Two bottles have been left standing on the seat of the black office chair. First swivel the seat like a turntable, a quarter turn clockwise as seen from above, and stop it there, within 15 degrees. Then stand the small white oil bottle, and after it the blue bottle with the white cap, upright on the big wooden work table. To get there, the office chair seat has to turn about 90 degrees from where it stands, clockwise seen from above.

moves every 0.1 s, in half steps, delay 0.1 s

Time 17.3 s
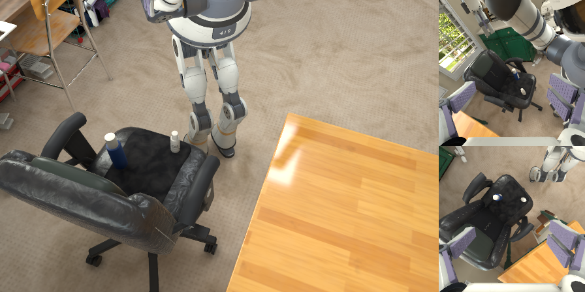C554 R446638449500600500591500542120e489614488 L536637488414546477494535593120e621638552

hold
R500502500
R497508499504500500500
R494518499512498500500
R491532497519494500500e489500486
R488544496526492500500e485500484
R484554498532490501500e480502477
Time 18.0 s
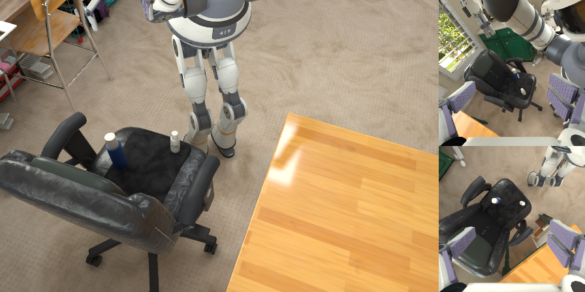C554 R445642448500600508590496544120e488614486 L536637488414546477494535593120e621638552

R483562499536486500500e477506472
R481570500540480500500e472508468
R479574501546474501500e470510465
R482578502548468500500e468512461
R483580499549464499500e465516461
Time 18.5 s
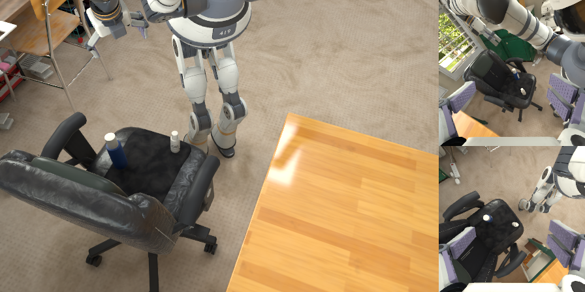C554 R440659448496591542582479553120e482616478 L537637488414546477494535593120e621638552

R484582498548456497500e464518459
R486580493544450495500e463520462
R490578488538444492500e462520467
R497580481533440488500e460522468
R508580471525436484500e460520471
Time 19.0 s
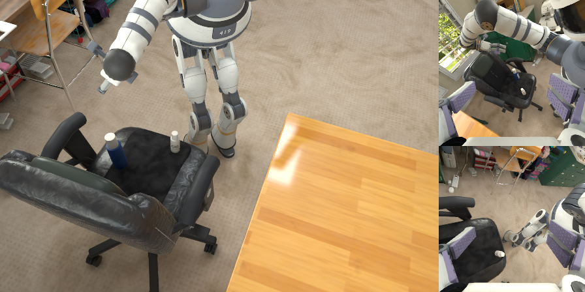C554 R436681447474566570555451567120e472621467 L537637488414546477494535593120e621638552

R517578460517434479500e459520474
R527578454513432475500e457524473
R540572448504434473500e457522478
R553564442497436469500e458520482
R564554437490440466500e457518485
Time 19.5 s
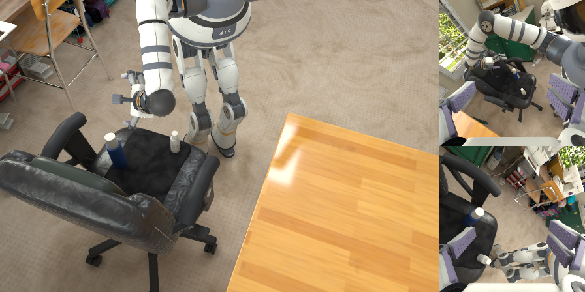C554 R441701436446562556500433574120e461628460 L537637488414546477494535593120e621638552

R570542435485446467500e459518488
R575528435480450465500e460516490
R574514438477456468500e461514494
R572500442475464469500e462512496
R566492448476470470500e466512496
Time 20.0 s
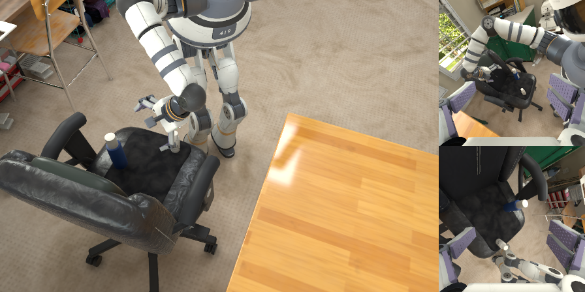C554 R460710419448583519446451568120e452633456 L537637488414546477494535593120e621638552

R558484453476476475500e470510498
R548482460480480480500e476510499
R537482469482484483500e478508500
R526484478487490487500e484504501
R517490486492494491500e492504498
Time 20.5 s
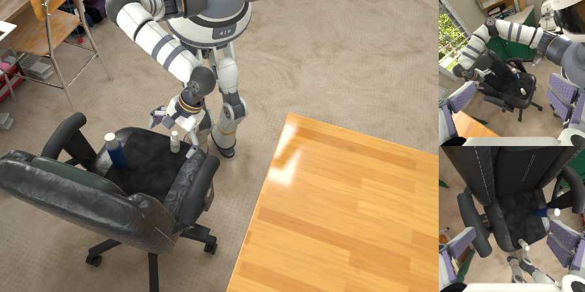C554 R474707408465593493424477561120e445636455 L537637488414546477494535593120e621638552

R506496494
hold
R500500500
hold
R500502500500500500473
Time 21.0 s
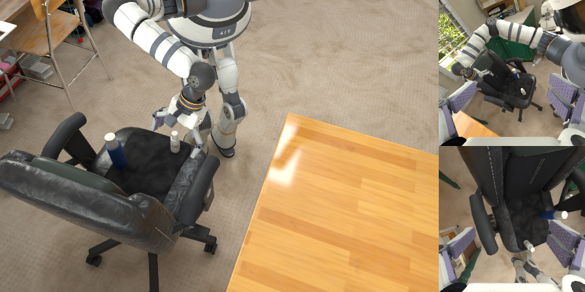C554 R476705406469594488422482560120e444637455 L536637488414546477494535593120e621638552

R502514496499498498500
R509532492495498496500
R516548487490494488500
R517554486484490479500
R517558486479490475500
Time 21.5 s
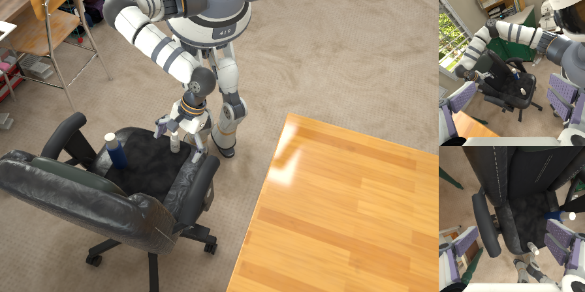C554 R478711404473595485420487559105e443638454 L537637488414546477494535593120e621638552

R517558486477490472500
R520558487479488471500e449532502
R519556485479486471500
R519556485477488472500
R520554483477488472500
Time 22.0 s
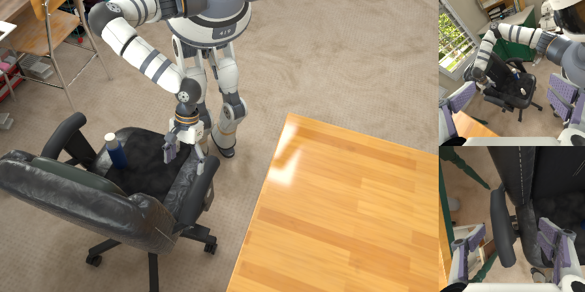C554 R483727400497594465415516550093e433645454 L537637488414546477494535593120e621638552

R519556481478488474500
R520558475480488473500
R519562471484492479500
R519566464491494489460e517552479 Le501500502
R518558465497498495460
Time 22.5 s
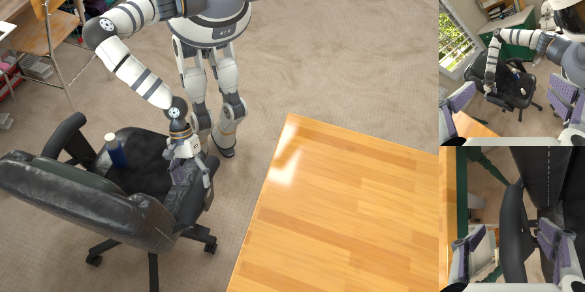C554 R488742394521584450417542537093e428656453 L536637488414546477494535593120e621638552

R511542474498500497460
R506524484
R503508493
R502500499500500500460
R500498500500500500460
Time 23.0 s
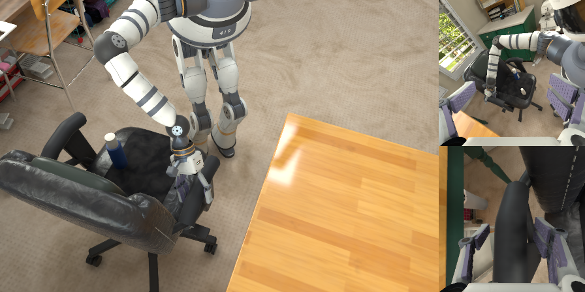C554 R491752389523583449418545535069e434663449 L536637488414546477494535593120e621638552

R502498499500498500490
R502498499499498498490
R502500499497498499490
hold
hold
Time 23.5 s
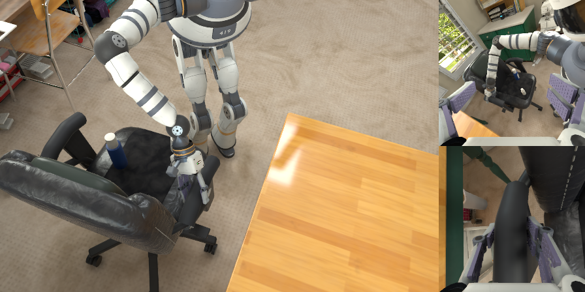C554 R491752389523583450418544536053e434663449 L536637488414546477494535593120e621638552

R496498493499502498500
R490498485499506498500
R479498471499514498500
R468498461499520498500
R453498449497528499500
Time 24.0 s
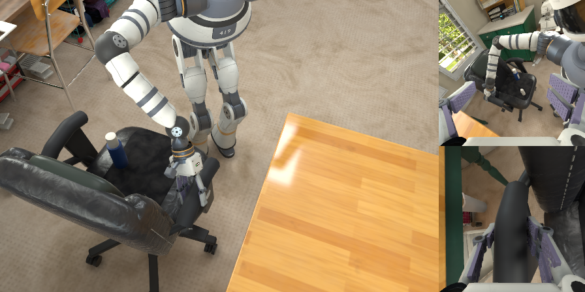C554 R489752386520583449420544540053e434663449 L537637488414546477494535593120e621638552

R442500444497532499500
R434500443498534501500
R431500449498534501500e499518498
R426500452497534502500e497516499
R422500457497534502500e499516498
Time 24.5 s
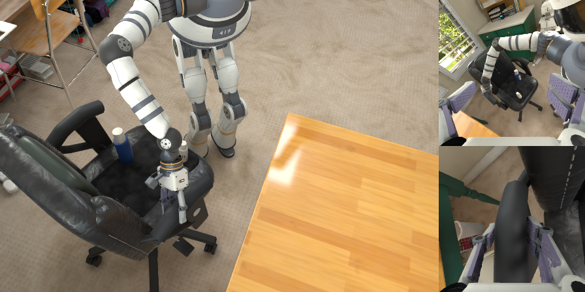C554 R474752373504584446436544563053e436665448 L537637488414546477494535593120e621638552

R421500463497534502500
R420500468497532502500
R419500474497532502500
R418500479495532503500
R415500486496532505500
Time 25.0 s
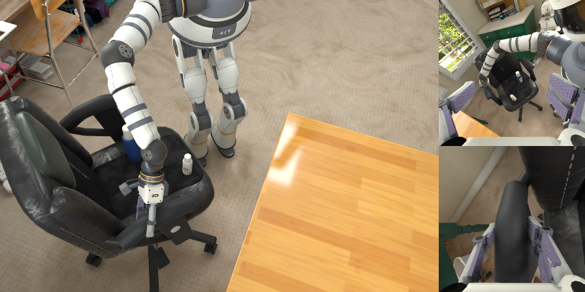C554 R454752365486584448461544581053e437669447 L537637488414546477494535593120e621638552

R412500490498532504500
R411500495498532504500
R413500502498532504500
R414500508496532505500
R413500513498532504500e483512506
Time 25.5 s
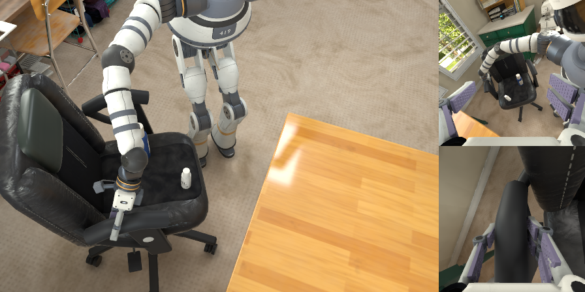C554 R432752363469584456491544589053e437672447 L537637488414546477494535593120e621638552

R415500519498532504500e478512507
R416500526498532504500
R421500529499530506500
R428500532499528506500
R437500531499524506500
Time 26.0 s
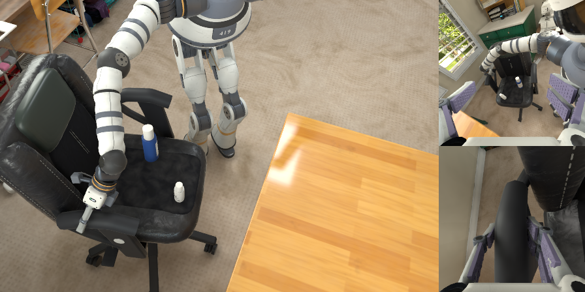C554 R411752369456584469521544587052e433675449 L537637488414546477494535593120e621638552

R451500527499518506534
R467500519500510504500
R479500511500504504500
hold
hold
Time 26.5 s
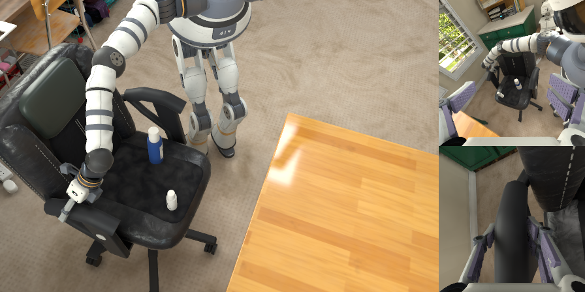C554 R399752376450584478538544581054e429676450 L537637488414546477494535593120e621638552

hold
hold
R500500500
hold
hold
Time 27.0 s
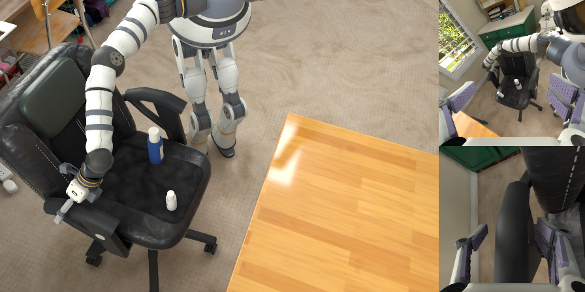C554 R399752376449583477535544582087e429675450 L536637488414546477494535593120e621638552

hold
R513478506 L506496501
R528456513 L514492503
R546434520500498500500e469440518 L520490506e508512502
R559426529501494502500 L524490508e509516499
R568436532505482504500 L530486507
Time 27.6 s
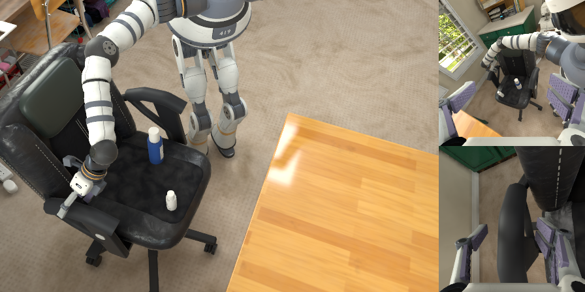C554 R404744378449583476534545582087e425667452 L539635488414546477494535593120e621639552

R573458536510472508500 L536482508
R571476535514466510500 L539480508
R564488532514464510500 L541478509
R559496529513464508500e494490506 L541478509
R560500530513464508500 L540478510
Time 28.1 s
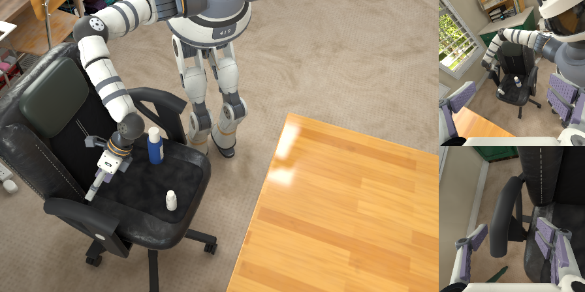C554 R422733387450581469509540591087e420656457 L549631490414546477494535593120e623641555

R560504530512464511500 L537480509
R562506529512462511500 L534482509e503506501
R560508530513464508500 L528486506e504510495
R560510530513464508500 L522490505e503508493
R559512529513464508500 L517492504
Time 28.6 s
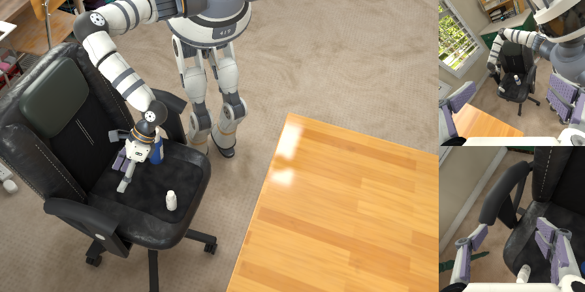C554 R438734395454580461475530592087e422653457 L558626493414546477494535593120e624642556

R562514529514462510500 L514492503
R559516529511462510500 L508494502
R559518529511464510500
R556520528513464508500e526500488
R558522527513464508500e527504487
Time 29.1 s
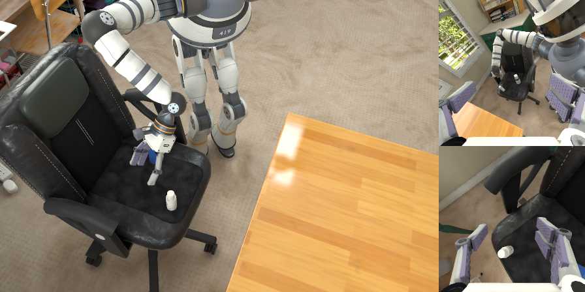C554 R454738402461580455443517580087e429651454 L561624494414546477494535593120e624642556

R558524527513462508500
R558526527511464510500
R563534528510464508500
R565542530509468506500
R552544521508478505500e546524482
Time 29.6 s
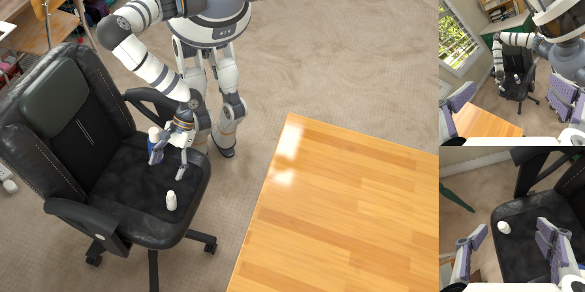C554 R469744409469582451419504558087e439651450 L561624494414546477494535593120e624642556

R534540509506490501500e529528486
R516526502502496499500
hold
hold
hold
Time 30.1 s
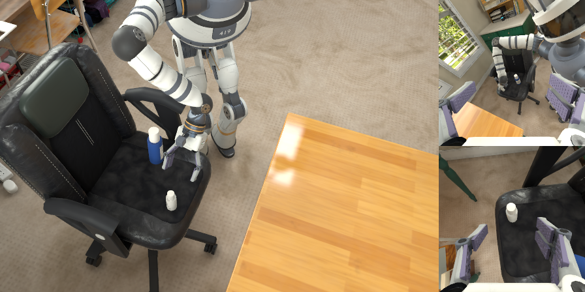C554 R477752412472583451413500549087e447656447 L561624493414546477494535593120e624642556

R500500500
hold
R497510495501500502500
R492528484
R485550469502500503500
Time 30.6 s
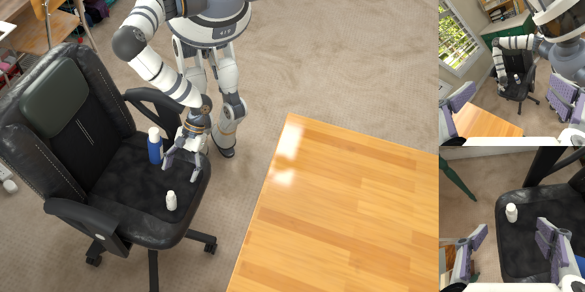C554 R477754412472583451413499549087e447656447 L561624494414546477494535593120e624642556

R477570458502500503500
R474580452502500503500
R472578454e510564493
R475568461500498500460e505558497
R482550471500498500460e504544500
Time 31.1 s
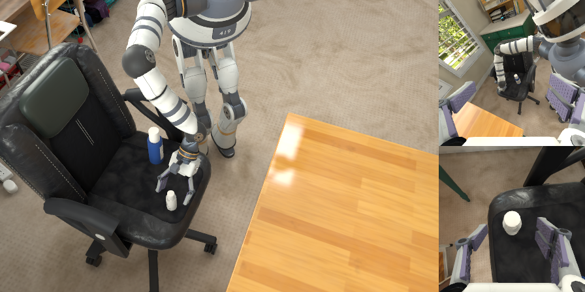C554 R471773400469583453413496550087e451669445 L561624494414546477494535593120e624642556

R489530483500498500460
R496512493499500498500
R497504499499500498460
R499498498500500500460
R500498500500500500460
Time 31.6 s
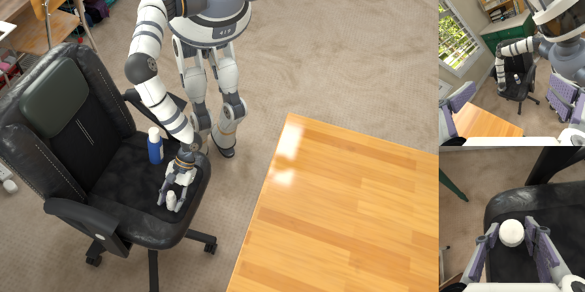C554 R469778397470583453413496549047e452676445 L561624494414546477494535593120e624642556

R502500499500500500460
R500500500500500500460
R500500500500500500468
hold
hold
R500482500
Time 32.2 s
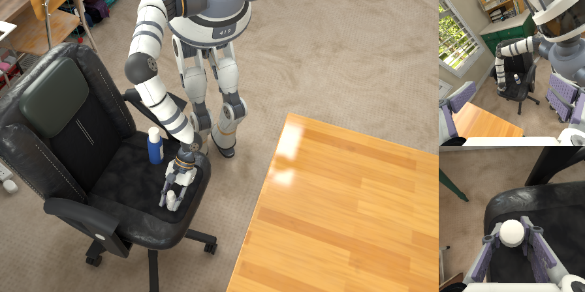C554 R469778397470583453413496549031e452676445 L561624494414546477494535593120e624642556

R503458501
R514432500500498500500
R529414500500494500500e491442504
R547408498500488500500e493438507
R563412498500482500500e509446506
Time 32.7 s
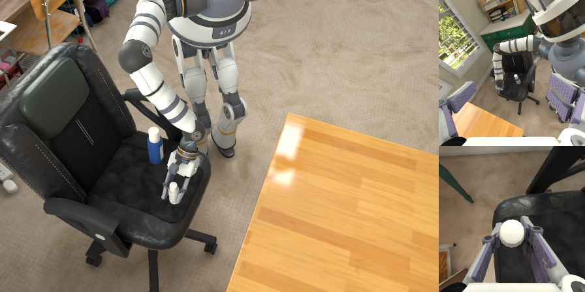C554 R473763397472583452411497546031e450666445 L561624493414546477494535593120e624642556

R575420499500478500500e520454506
R583424499500474500500
R587428498502472499500
R588434500502472499500
R593436500499472498500e529472508
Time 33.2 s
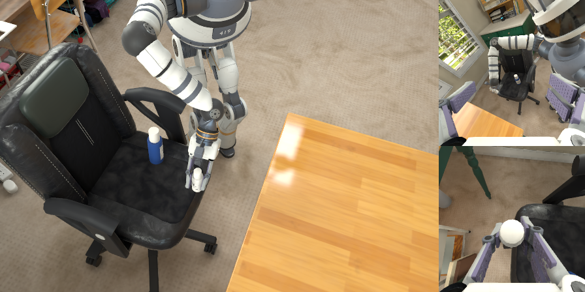C554 R493743397483583447403497525031e454653447 L561624494414546477494535593120e624642556

R595440500499472498500
R594446498501472497500
R596448497501472497500
R599450498499472498500e543490508
R603454500498472497500e544500505
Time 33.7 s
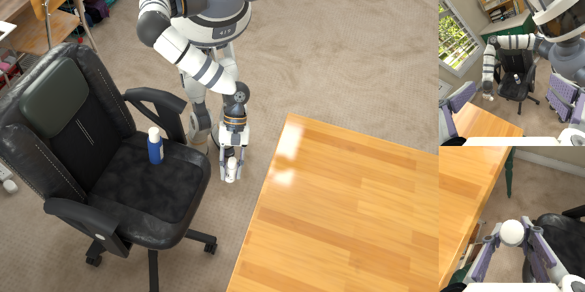C554 R519727397498584445400498500031e464646449 L561624493414546477494535593120e624642556

R603460500498474497500
R604464499498472497500
R607472500499472498500
R607480500499474498500
R604494499498480497500e570540512
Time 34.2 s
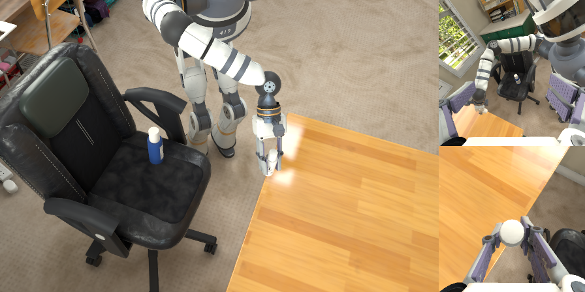C554 R546718397512584446403499476031e478647452 L561624494414546477494535593120e624642556

R597508499498486497500
R575522499499492498500
R552522500498496497500
R524518501
hold
